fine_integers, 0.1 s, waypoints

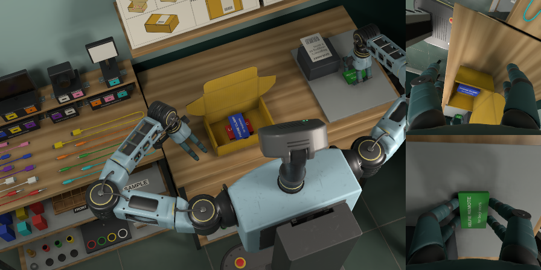R 493 -476 847, 0 0 -100, -100 -3 0, 46, tips 18 -30 131, 19 32 131, -19 32 131, -19 -31 131. L 408 191 942, 0 -26 -97, 94 33 -9, 112, tips 19 66 132, 19 -66 131, -19 -66 131, -19 66 131. Base. Camera -409 298 2504, 46 -9 -88, -33 -94 -8
49330,-47591,84723,22565,-21824,15,4638,1849,-3044,13106,1857,3214,13139,-1857,3170,13092,-1857,-3092,13076,40815,19114,94246,17073,24375,-3257,11170,1857,6606,13154,1857,-6636,13106,-1857,-6621,13104,-1857,6619,13079,0,0,0

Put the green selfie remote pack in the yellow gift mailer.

49308,-47601,84683,22634,-21911,-61,2938,1849,-1991,12923,1857,1836,12855,-1857,1701,12793,-1857,-1635,12777,40831,19139,94207,17074,24375,-3267,11170,1857,6600,13158,1857,-6627,13113,-1857,-6612,13111,-1857,6610,13086,-26,6,0
